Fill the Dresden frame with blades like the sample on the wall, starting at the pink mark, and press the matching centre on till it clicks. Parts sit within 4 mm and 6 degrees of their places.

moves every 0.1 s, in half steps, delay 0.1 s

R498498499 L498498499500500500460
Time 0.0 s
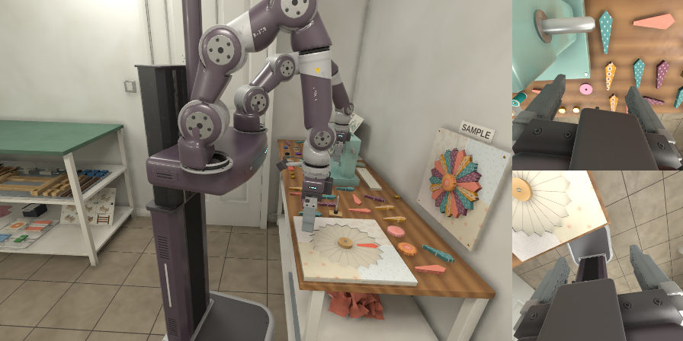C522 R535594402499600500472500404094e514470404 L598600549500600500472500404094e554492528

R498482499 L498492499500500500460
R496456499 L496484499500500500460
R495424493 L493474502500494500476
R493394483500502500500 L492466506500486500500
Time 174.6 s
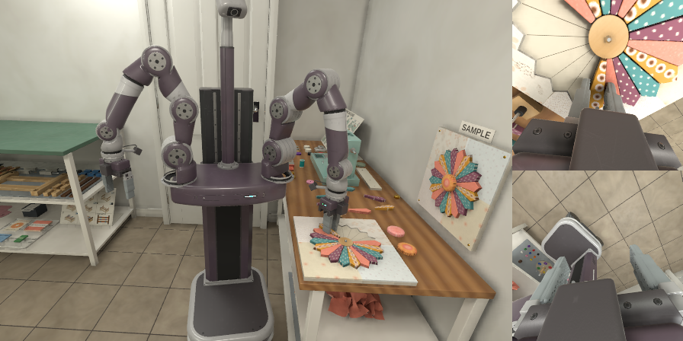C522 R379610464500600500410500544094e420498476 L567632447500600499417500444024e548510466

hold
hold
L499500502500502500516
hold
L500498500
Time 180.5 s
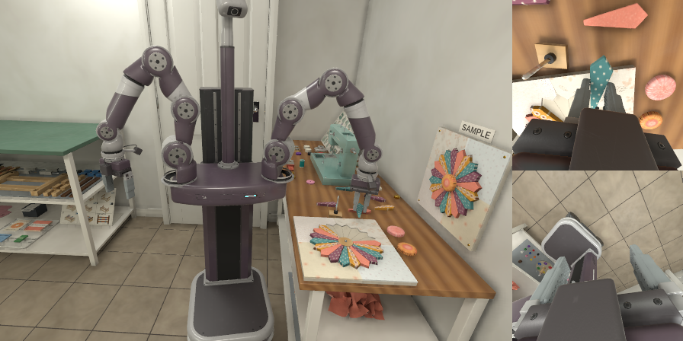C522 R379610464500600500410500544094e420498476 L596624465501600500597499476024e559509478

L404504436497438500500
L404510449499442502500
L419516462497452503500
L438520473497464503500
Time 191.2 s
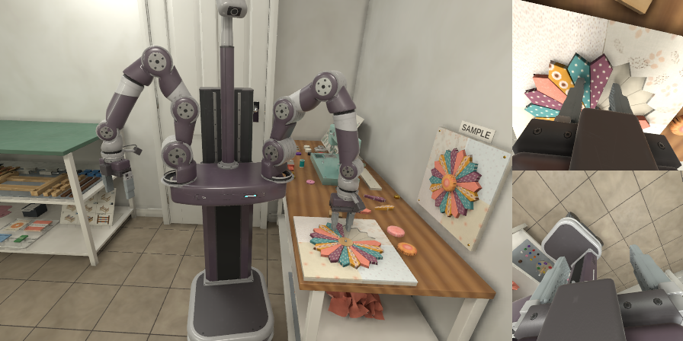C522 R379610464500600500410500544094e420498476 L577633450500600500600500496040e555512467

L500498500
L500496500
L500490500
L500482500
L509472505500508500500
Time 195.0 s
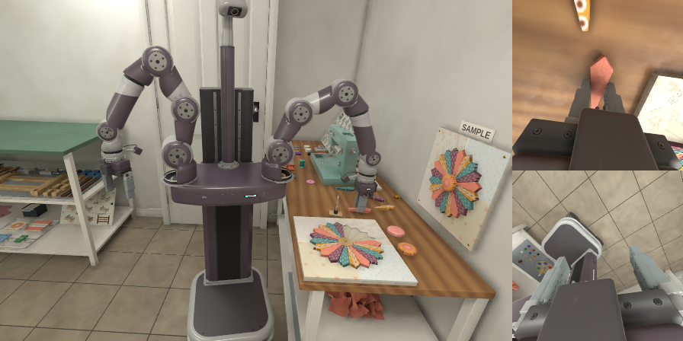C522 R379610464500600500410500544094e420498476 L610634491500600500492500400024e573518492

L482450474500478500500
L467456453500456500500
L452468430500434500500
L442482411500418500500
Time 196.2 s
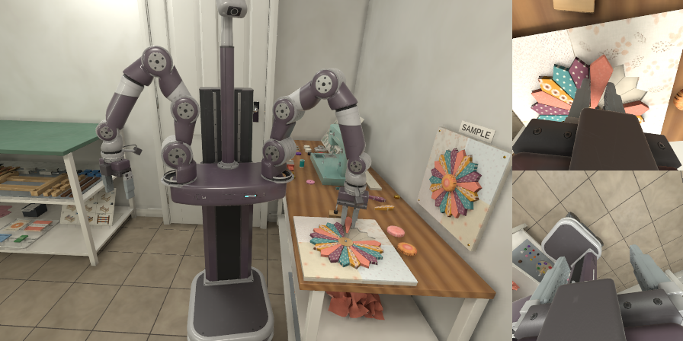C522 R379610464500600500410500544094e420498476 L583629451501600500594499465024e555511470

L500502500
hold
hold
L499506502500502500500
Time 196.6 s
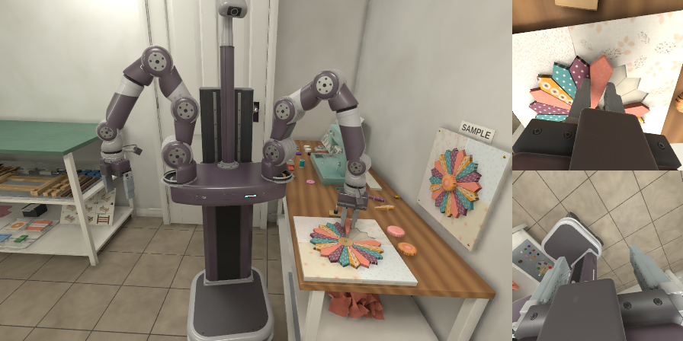C522 R379610464500600500410500544094e420498476 L583629450501600500594499466024e555511469

L497514500499504502500
L498514496
L497510492
L495506490
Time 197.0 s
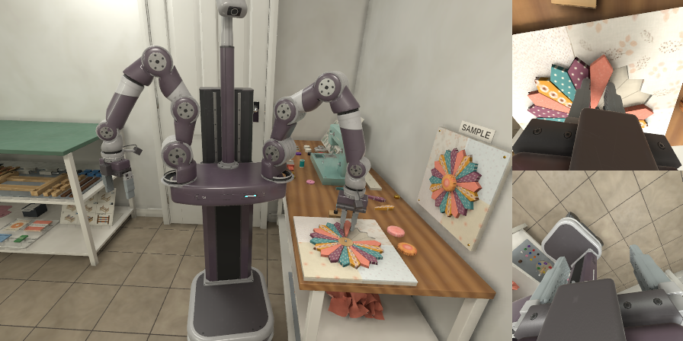C522 R379610464500600500410500544094e420498476 L583632450500600499594500465024e557513468

L497502492
hold
hold
hold
L500500500500500500516
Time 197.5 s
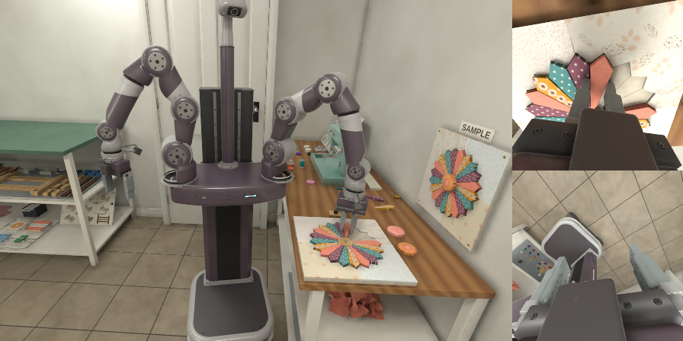C522 R379610464500600500410500544094e420498476 L582633449500600499594500465024e557513467

hold
hold
hold
L499494502
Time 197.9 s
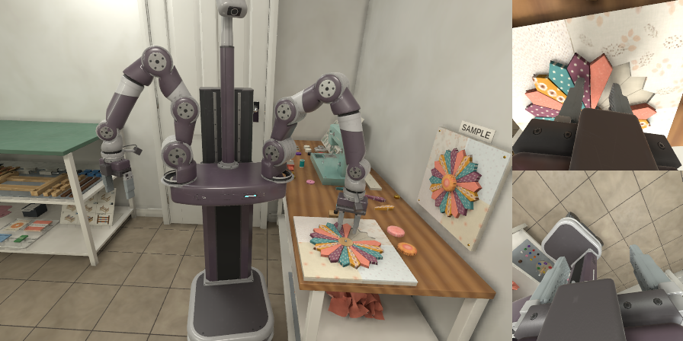C522 R379610464500600500410500544094e420498476 L582633449500600499594500465040e557513467

L499486502
L505476504500504500500
L514468512500508500500
L532468527500516500500
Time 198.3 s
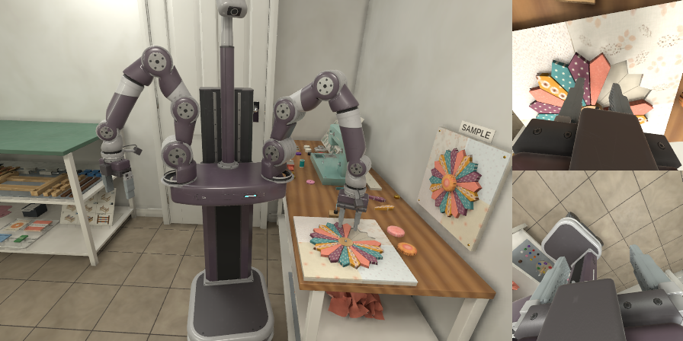C522 R379610464500600500410500544094e420498476 L584628450500600499592500462040e555510470

L553474546502528501500
L573482563503538500500
L586494574501544498500
L594498581500548500500
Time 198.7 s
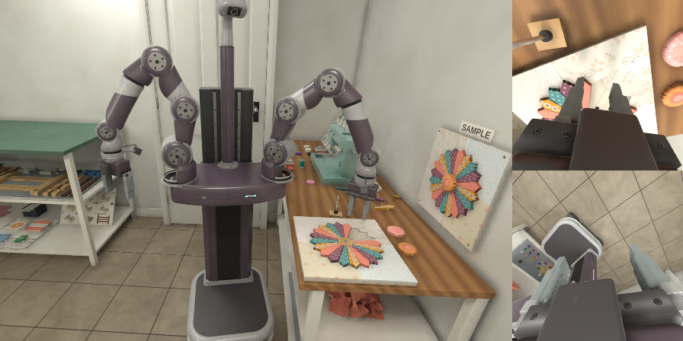C522 R379610464500600500410500544094e420498476 L599624462500600499579500439040e561510477

L594500584501550498500
L594500581501550498500
L593500582501550498500
L593502582501548498500
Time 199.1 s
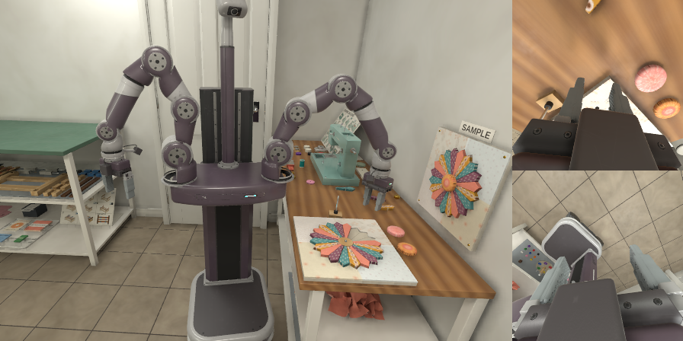C522 R379610464500600500410500544094e420498476 L620624480499600499550500414040e572516487

L592506580503546497500
L580512569503542497500
L562518554501534498500
L539518534501520498500
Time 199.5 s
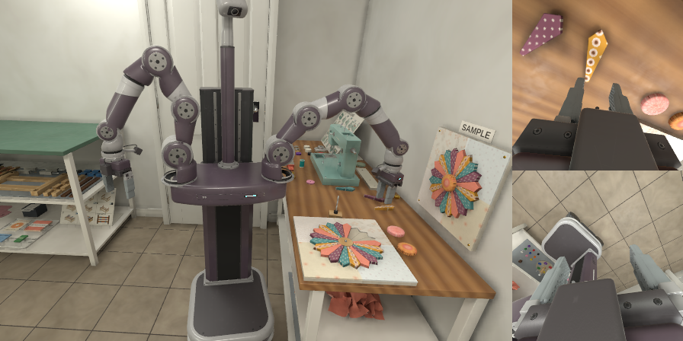C522 R379610464500600500410500544094e420498476 L638627496499600499520500402040e583526494

L521516518501510498500
L508508507
L500502500501502498500
hold
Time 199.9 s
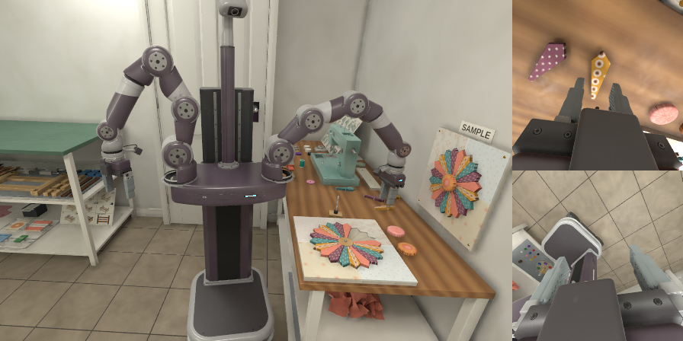C522 R379610464500600500410500544094e420498476 L640629498499600500517500401040e585529496

hold
hold
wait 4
L497520500
L494540500
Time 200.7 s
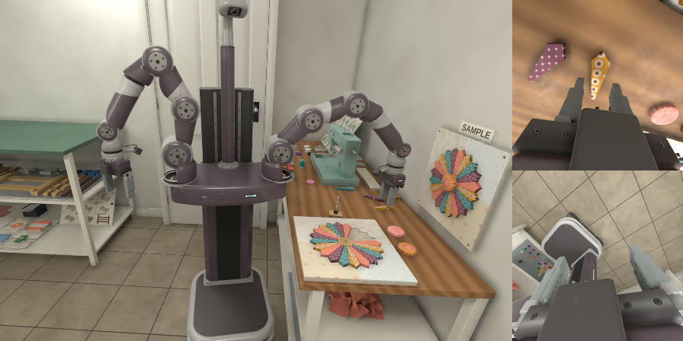C522 R379610464500600500410500544094e420498476 L640632498500600500517500401040e586530496

L496536502
L497520500500500497500
L498508499
L498500499
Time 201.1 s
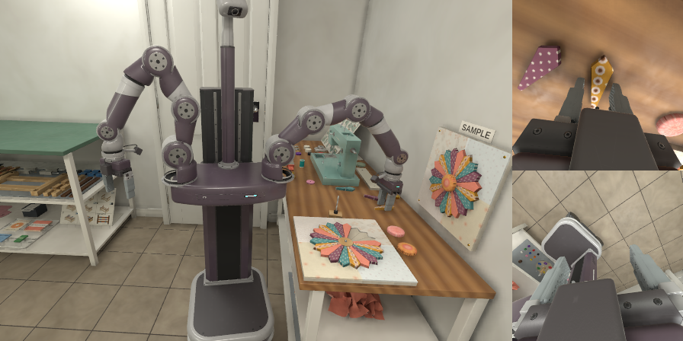C522 R379610464500600500410500544094e420498476 L639637498501600500517500401040e587533496

hold
hold
L498498499500500500479
hold
hold
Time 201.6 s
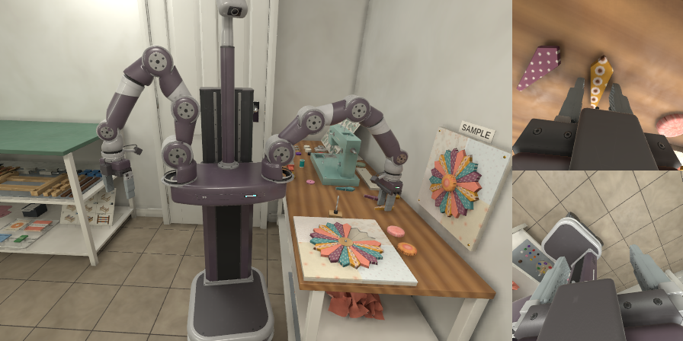C522 R379610464500600500410500544094e420498476 L639637498501600500517500401025e587533496

hold
L497496500
L497486500500500500493
L497472497500500500504
L491458489500496500500
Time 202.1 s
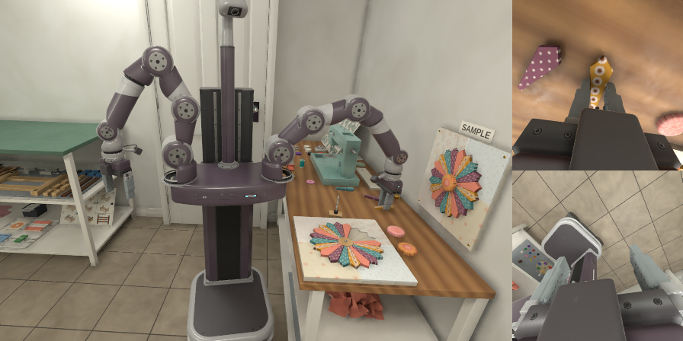C522 R379610464500600500410500544094e420498476 L639635498501600500517500401024e586531496

L480450480500492500500
L459454462500484500500
L440466443500476500500
L428480427499472502500
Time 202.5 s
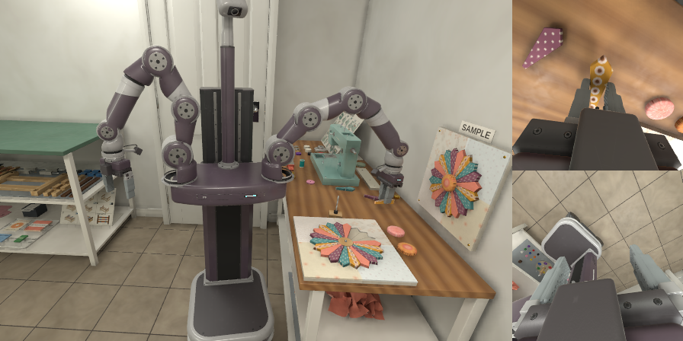C522 R379610464500600500410500544094e420498476 L633626492501600500526500403024e578521491

L419492420499468502500
L416498417499464502500
L414500416499464502500
L414500416499466502500
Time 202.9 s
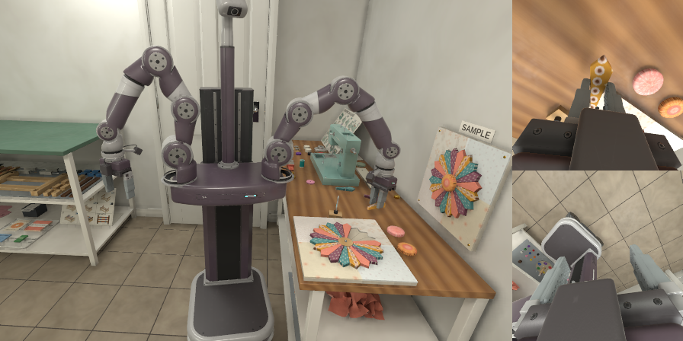C522 R379610464500600500410500544094e420498476 L616624474501600500549500413024e568514482

L416500417499466502500
L416504420497466503500
L421508424497468503500
L439514437499474502500
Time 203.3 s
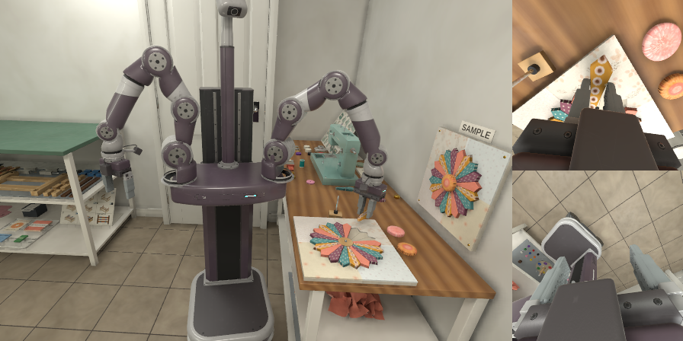C522 R379610464500600500410500544094e420498476 L597625457501600500570500428024e559511473

L454518452499480502500
L471516472499488502500
L488512490
L497506497
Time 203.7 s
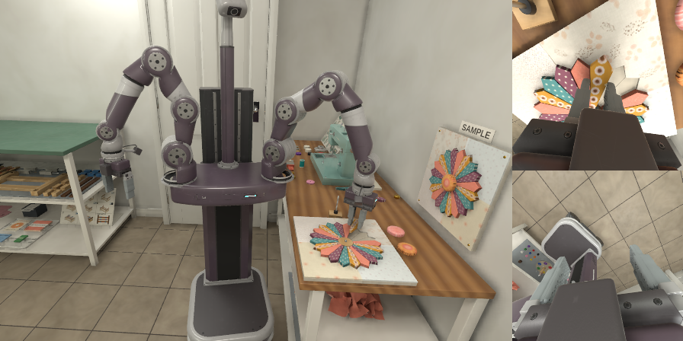C522 R379610464500600500410500544094e420498476 L588628448500600500578500438024e558512469

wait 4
L500500500
hold
hold
L500508500498498499500
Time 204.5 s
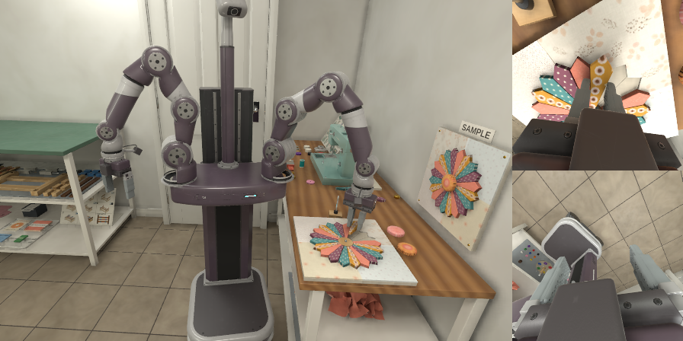C522 R379610464500600500410500544094e420498476 L588629448500600500578500438024e558512468

L498516499
L497516495
L495512493
L495506493
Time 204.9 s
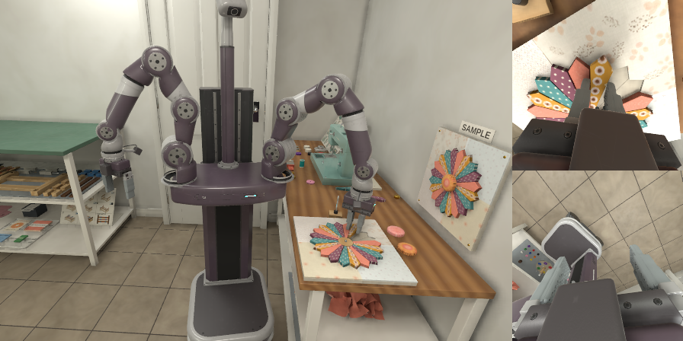C522 R379610464500600500410500544094e420498476 L588633447500600500579499438024e559514467

L495502493
L495500496
hold
hold
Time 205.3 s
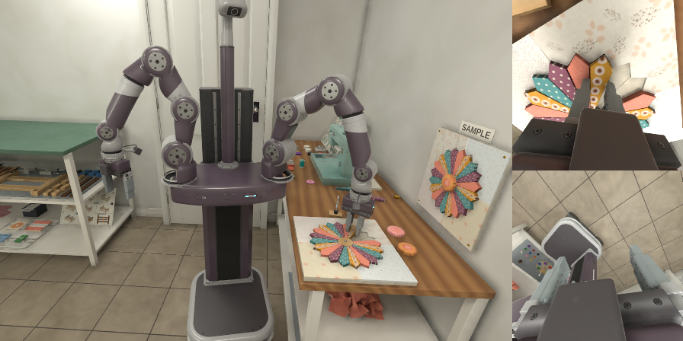C522 R379610464500600500410500544094e420498476 L587633446501600499579499438024e559515466

L500498500500500500516
hold
hold
hold
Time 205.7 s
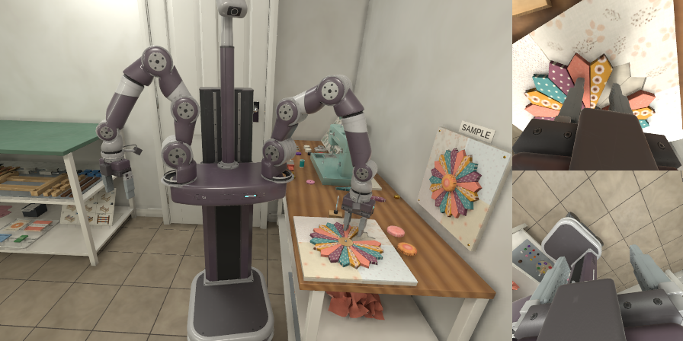C522 R379610464500600500410500544094e420498476 L587633446501600499579499438040e559515466

L499496502
L499476502
L500450503
L502424513501504498500
L503410527503508500500
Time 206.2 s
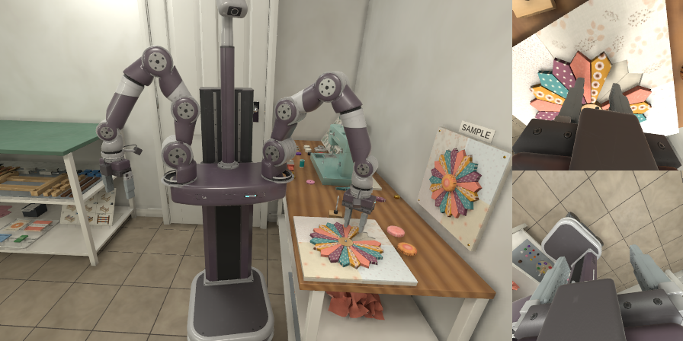C522 R379610464500600500410500544094e420498476 L587622447501600499578499437040e553509471

L510420553504514501500
L516440580504522501500
L520468599506528502500
L522490612506532502500
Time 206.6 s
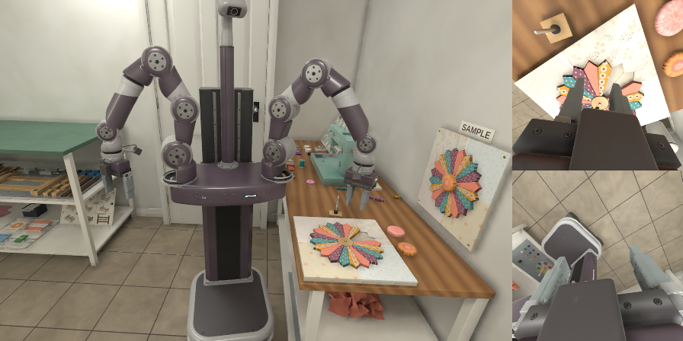C522 R379610464500600500410500544094e420498476 L591609463501600502567500426040e546502482

L523498617507534501500
L520500618507534501500
L521500616509534502500
L523500617509534502500
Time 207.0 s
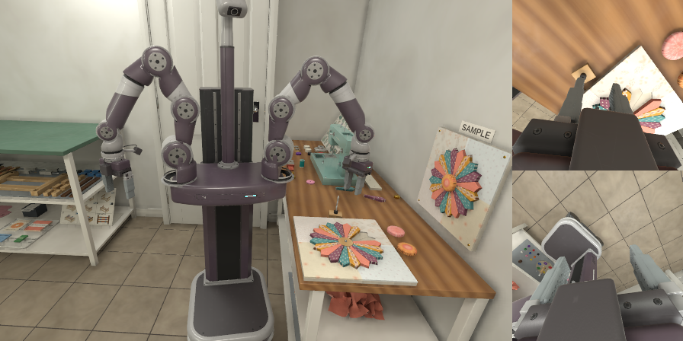C522 R379610464500600500410500544094e420498476 L596609489501600505546504411040e547502490

L523500617509534502500
L523498620509534502500
L522500619509534502500
L522502619509534502500
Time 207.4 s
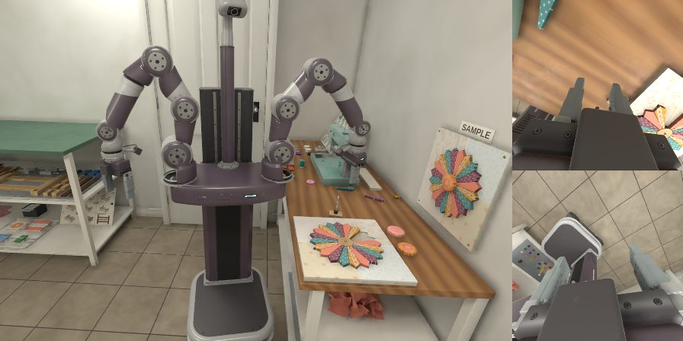C522 R379610464500600500410500544094e420498476 L600609512501600508525508403040e552503499

L523516615507532504500
L521534610507532504500
L515554590509526502500
L510564564507518501500
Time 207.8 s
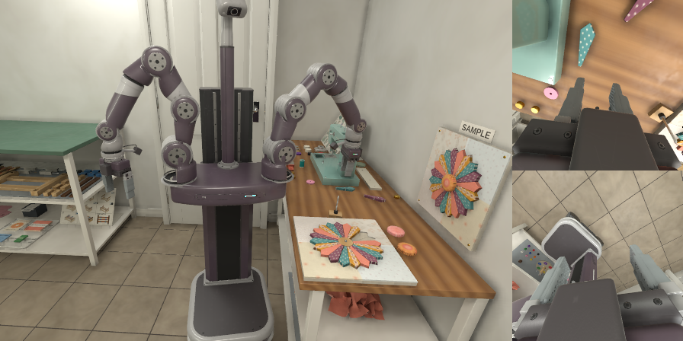C522 R379610464500600500410500544094e420498476 L605614536501599512501512401040e560510510

L507558538504512501500
L503544515
L499524504
hold
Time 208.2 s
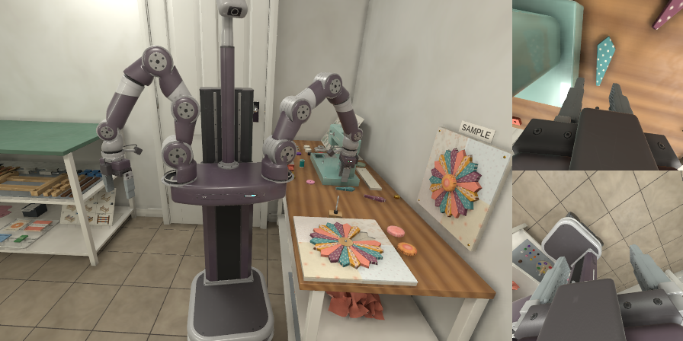C522 R379610464500600500410500544094e420498476 L607626543501599514494514401040e566516515

hold
hold
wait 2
L500498497
hold
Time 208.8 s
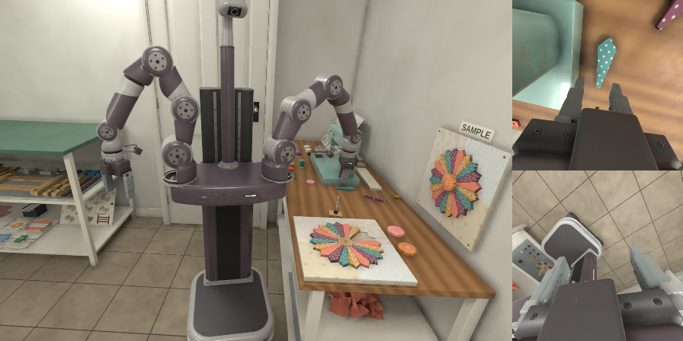C522 R379610464500600500410500544094e420498476 L607626543501599514494514401040e566516515

hold
hold
L493502499492502493500
L487506500485502487500
L486506501483500486500
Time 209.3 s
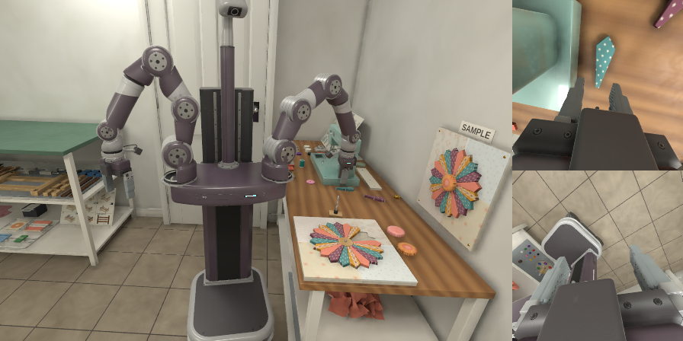C522 R379610464500600500410500544094e420498476 L605627543506599509494509401040e564515517

L487506500485500487500
L491508498489502491500
L493510499492502493500
L496518499
